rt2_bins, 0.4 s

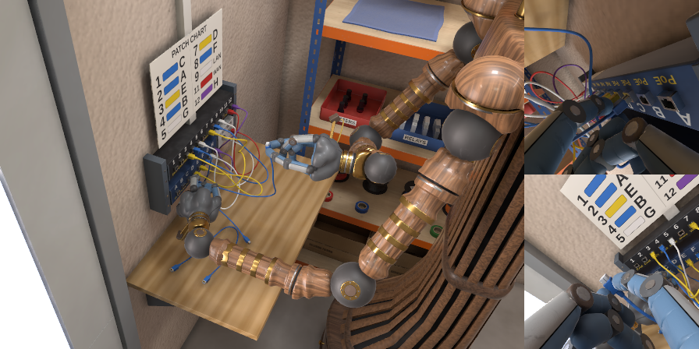R 536 249 454, 100 8 -3, -4 0 -100, 0, tips 0 21 147, 14 1 181, 0 -24 104, -14 1 181. L 782 221 218, 44 -89 -13, 86 46 -21, 0, tips 0 -33 117, 13 2 181, -1 8 149, -11 1 180. Base. Camera 266 1226 1254, 22 -72 -66, -94 -34 5

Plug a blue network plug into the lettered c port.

0 128 128 128 128 128 128 255 128 128 128 128 128 128 128 128 128 128 128 128 129 129 127 127 121 123 255 128 128 128 128 128 128 128 128 128 128 128 128 128 128 128
